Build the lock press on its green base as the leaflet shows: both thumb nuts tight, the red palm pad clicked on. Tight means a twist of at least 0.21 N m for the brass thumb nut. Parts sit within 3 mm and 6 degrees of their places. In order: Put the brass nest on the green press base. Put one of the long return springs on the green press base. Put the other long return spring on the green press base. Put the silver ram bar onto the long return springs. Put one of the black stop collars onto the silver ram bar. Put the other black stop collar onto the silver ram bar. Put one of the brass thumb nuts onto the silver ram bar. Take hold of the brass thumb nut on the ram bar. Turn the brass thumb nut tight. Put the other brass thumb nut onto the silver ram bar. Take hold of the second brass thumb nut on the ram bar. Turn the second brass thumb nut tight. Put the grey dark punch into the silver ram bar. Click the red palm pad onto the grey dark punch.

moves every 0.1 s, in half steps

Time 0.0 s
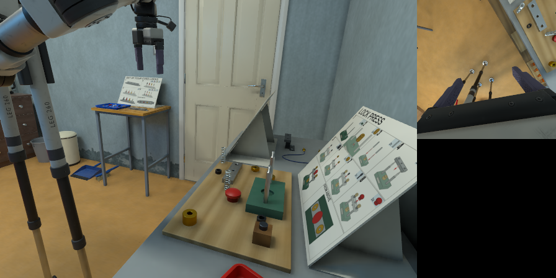C518 R449507447500599512573508432110e446475353

hold
B505503500
B516510500
B529518500
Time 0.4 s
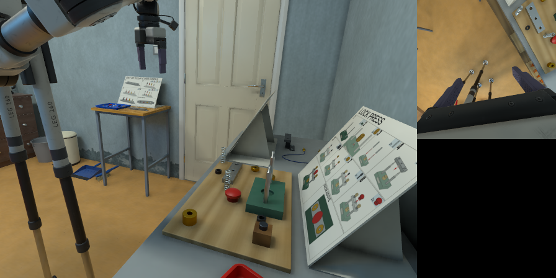C518 R453506447500599512573508432110e449475353

B537523500
B536523500
B527517500
B512508500
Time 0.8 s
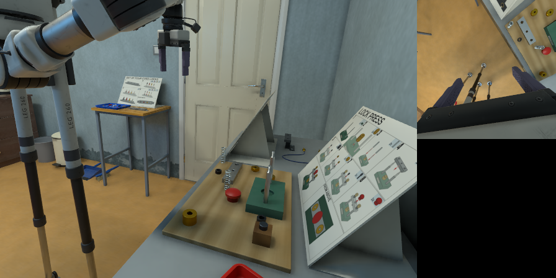C518 R470507448499599512573508432110e466475354

hold
hold
hold
hold
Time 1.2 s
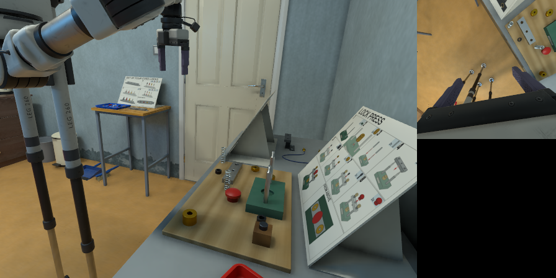C518 R468507448500599512573508432110e466475354

hold
hold
hold
R500502502
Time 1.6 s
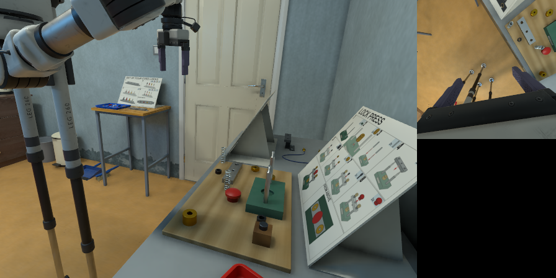C518 R469507448500599512573508432110e466475354

R496502504504498502500
R490504510506494504500e498502494
R486506514510492508500e496498492
R481508519514490510500e496500490
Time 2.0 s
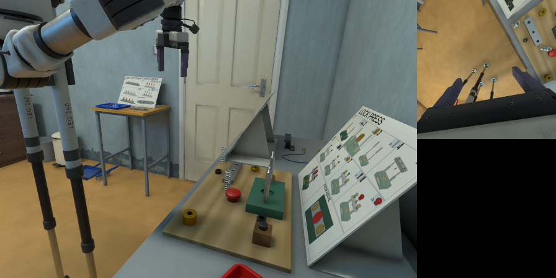C518 R466508450495598517575515436110e466475354

R477508525518488513500e496504488
R473506531522488515500e496504488
R471504535526488515500e495504484
R467500537529486517500e495506482
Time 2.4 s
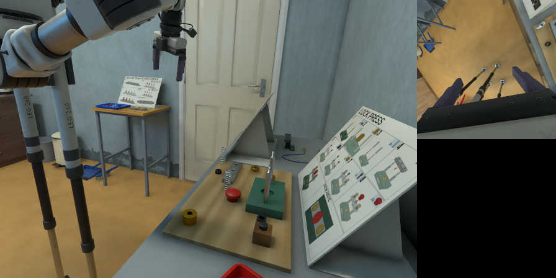C518 R460509457483593531578532447110e465475351

R465496541533486519500e493506480
R467490545537488519500e493508478
R469484547541492519500e491508476
R472476549547494517500e491514472
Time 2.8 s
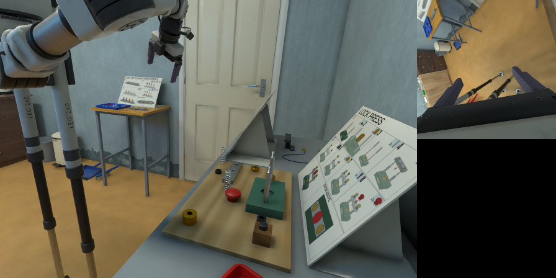C518 R453507466468578553576555465110e464477347

R481468547549498518500e489512470
R491460548551504518500e487510470
R505454544554512516500e485510470
R521450541554518512500e485512468
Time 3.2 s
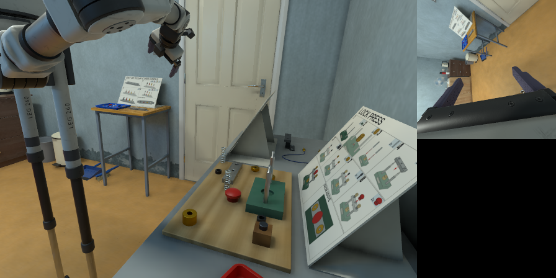C518 R452498476464549579568572486110e461478341

R539448533552526510500e485514468
R557450524550534508500e483514467
R576456512548542505500e481514465
R594466497542548505500e479512465
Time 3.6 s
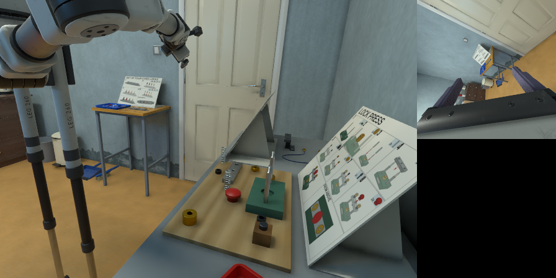C518 R465488480485517597562578496110e458481335

R611478481534556503500e479512467
R623494466526562501500e479512467
R626508448518566501500e477510467
R628530428508570502500e477510471
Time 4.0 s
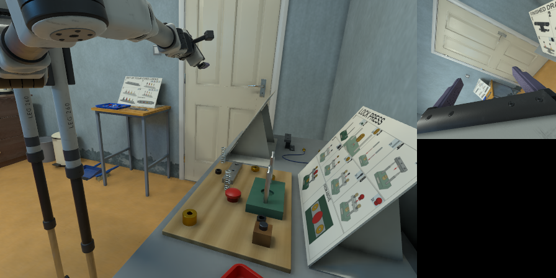C518 R491488472529500596556581482110e453483328

R623548410500572502500e475508467
R613564393490572504500e477512471
R600578379482570507500e477510475
R584590367474568511500e477508477
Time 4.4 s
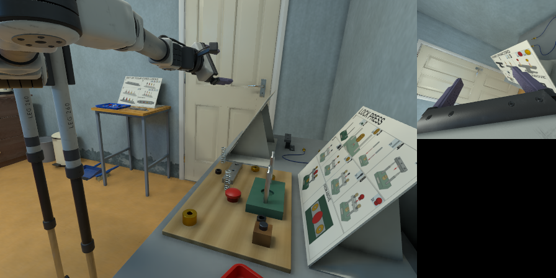C518 R513502449572510569536580451110e448486322

R564596358468564513500e477508479
R543598353463560517500e477506479
R523598353461558521500e479502479
R505594354459554523500e482502485
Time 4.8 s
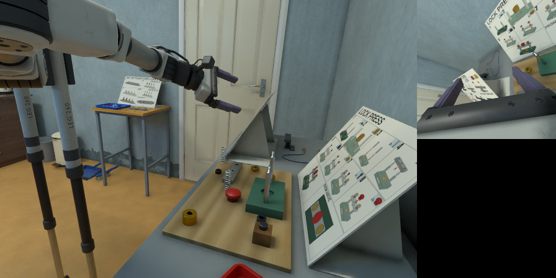C518 R521523418590534528499565424110e442488317

R490586358459550525500e483502483
R476576363461546527500e484502488
R466566373463542527500e486500490
R460556383467538527500e486500490
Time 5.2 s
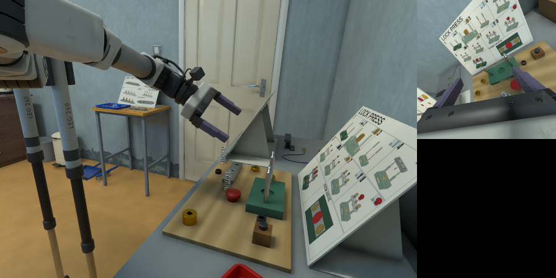C518 R515539390584553488464538415110e438488313

R457546395469534525500e490500494
R455536409473530523500e492500496
R456526423475526521500e494500496
R460518435479522517500e492498494
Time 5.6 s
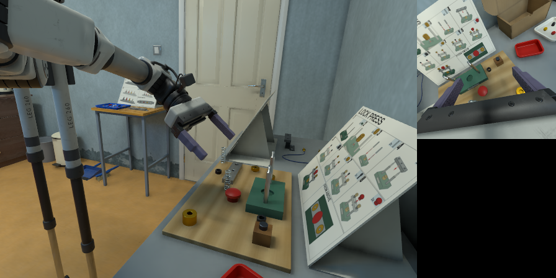C518 R506546372569561461442514419110e436488312

R466514445482518515500e494500496
R471510457486514514500e496500498
R479506469490510510500e498500500
R485502482494506506500e498500500
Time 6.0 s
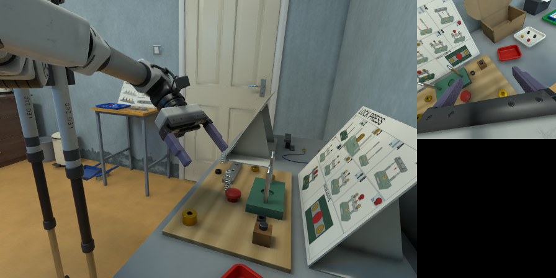C518 R500548363560562449435501424110e434488311

R492500492496504502500
hold
hold
R496518500502500500460
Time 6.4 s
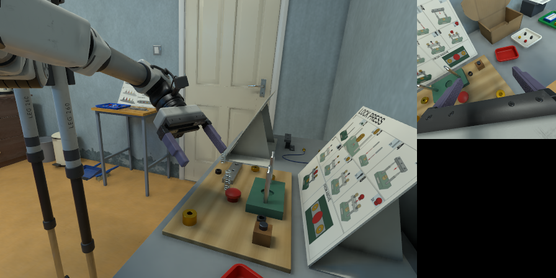C518 R500548362559562448434500425110e434488311

R488538498502500500460
R478564497500500500460
R472582497
R470592497500500500460
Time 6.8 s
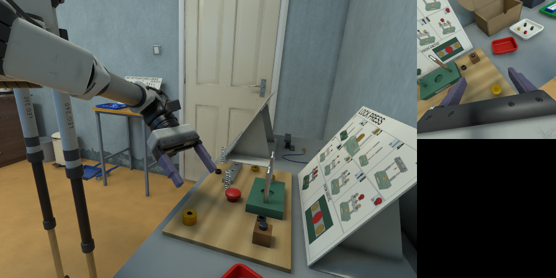C518 R495563362559562448434500425086e435495310

R472586495502500500460
R480568495502500500474
R488546498
R494524500
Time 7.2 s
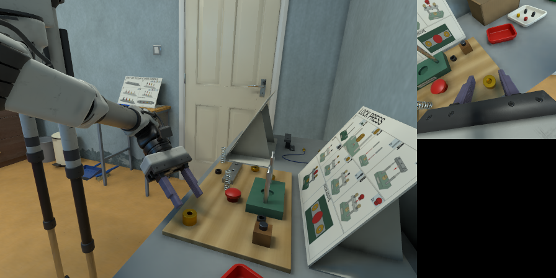C518 R491575362559562449434501425052e436503310

hold
hold
hold
R502512496
R504524494
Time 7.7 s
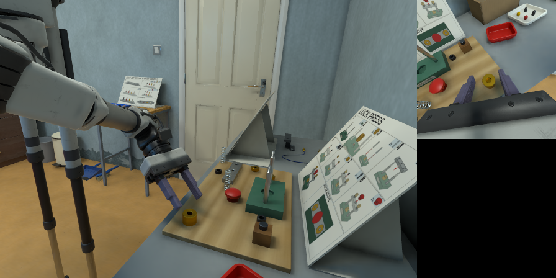C518 R491577361559562449434501425052e436504310

R506530494
R506528494
R506524496
R504518496
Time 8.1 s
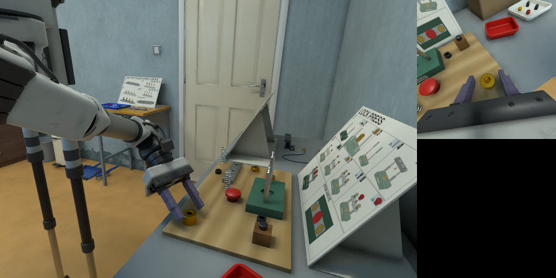C518 R492583360559562449434501425052e436507310

R502510498
hold
hold
R500500500500500500477
hold
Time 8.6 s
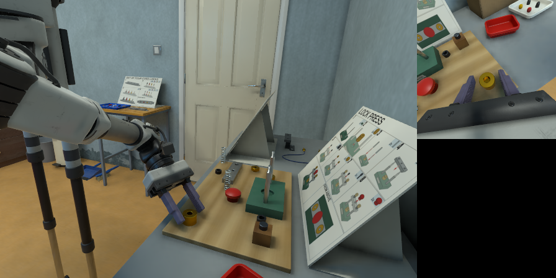C518 R493584360559562449434501425052e436508310

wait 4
R500500500500500500494
hold
hold
R502482502
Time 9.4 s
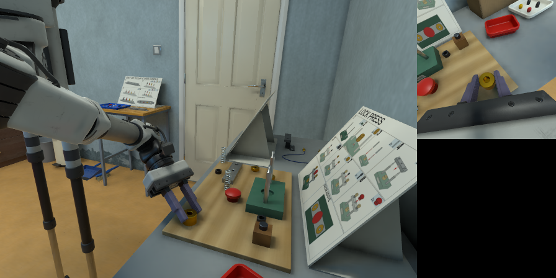C518 R493584360559562449434501425033e436508310

R508466506500496500500
R529456525500486500500
R553456548500476500500e523462517
R574462562500468500500e531462523
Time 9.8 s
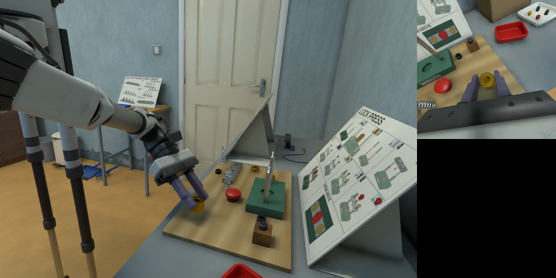C518 R499576365563563454441501419033e438502312

R588470569500460498500e529462523
R598478569500456498500
R604484567502454498500
R606494559502454500500
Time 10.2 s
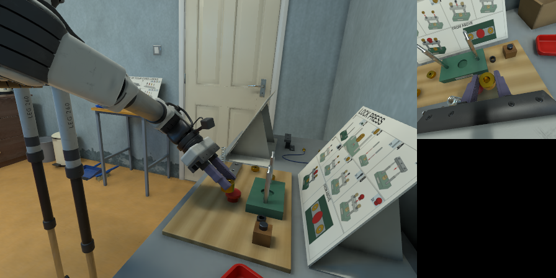C518 R516572377573562472463501407033e445496317

R607500549500456500500
R599506537500460498500
R587510527500468498500
R566512514500478498500
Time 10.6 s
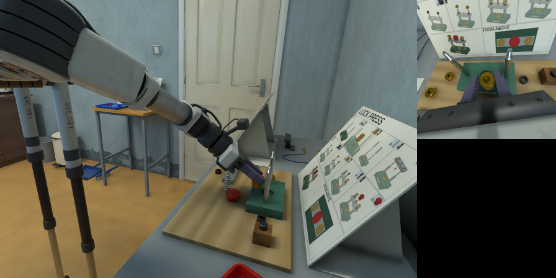C518 R537573387578562494492501400033e449495321

R544508505500486500500
R520506501
R506502500
hold
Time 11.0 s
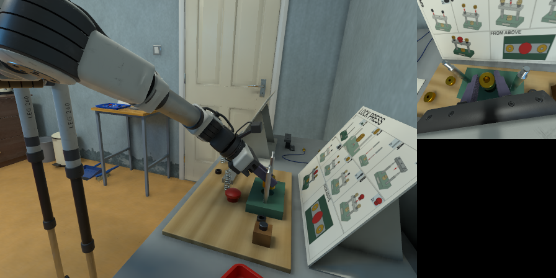C518 R545574389578562501501501400033e451496322

hold
R498508498
R498516498
R498518498
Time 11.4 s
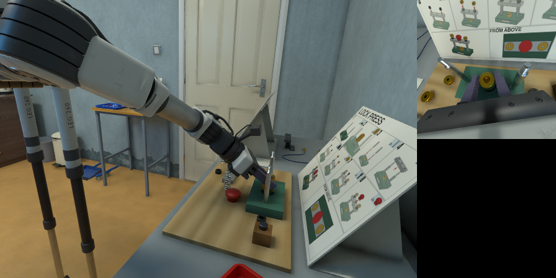C518 R545576388578562501501501400033e451497322

R498514500
R500512500
R500512500
R500512500
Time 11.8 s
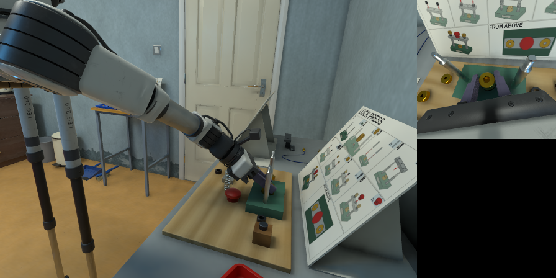C518 R544579388579562501501501400033e451500322

R500512498
R500508500
hold
hold
R500502500500500502512
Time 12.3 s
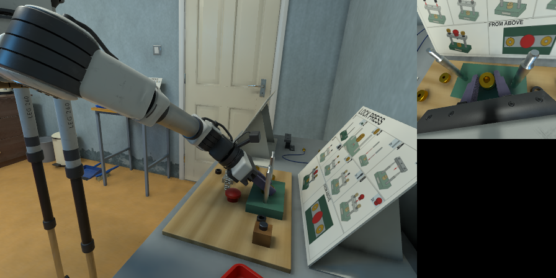C518 R544580388579562501501501400033e451501322

hold
hold
hold
hold
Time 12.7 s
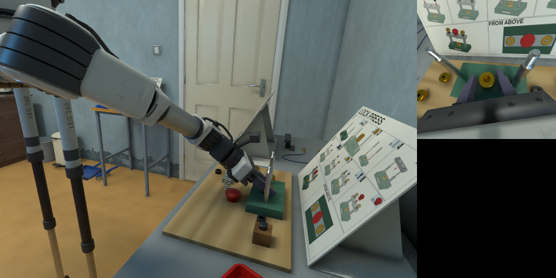C518 R544581388578562501501501400045e451501322

hold
R496490500
R490478500
R480466511500498500500e496470500
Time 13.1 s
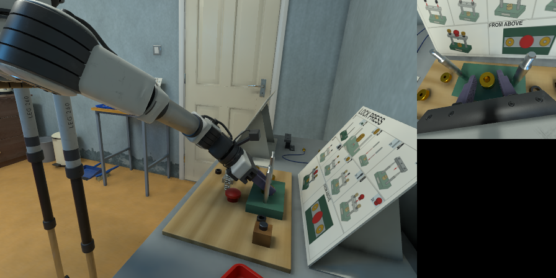C518 R543579388578562501501501400045e450499322

R471464535500492498500e500468504
R464466561500488498491e504476506
R457468585500482498500e512486514
R453474599500478496500e519492523
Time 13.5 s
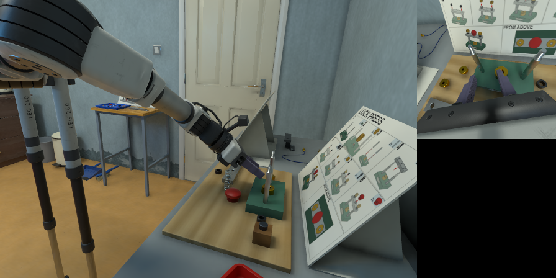C518 R536571400579561508509501400045e451494323

R453478605500476496500e525496529
R453480607502476496500
R453482609502476496500
R453486609502476496500
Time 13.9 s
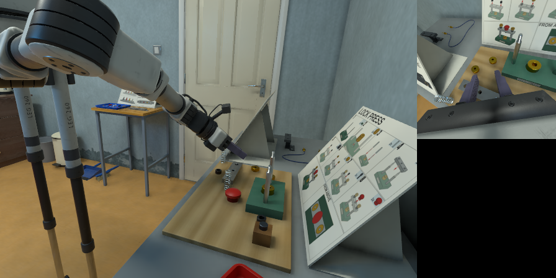C518 R526567422578559521526501403036e457494330

R455488609500476496500
R457492603500478496500
R459496593502482498500
R468502573502486498500
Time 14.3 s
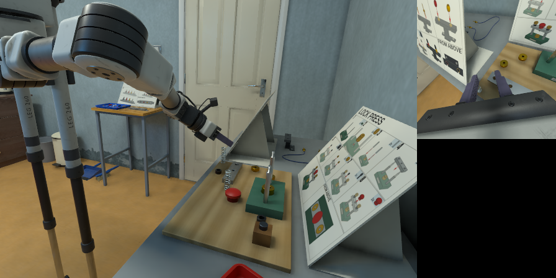C518 R517565443575557534541501409036e464496339

R478508549500490498500
R487508528500494500500
R494504512
hold
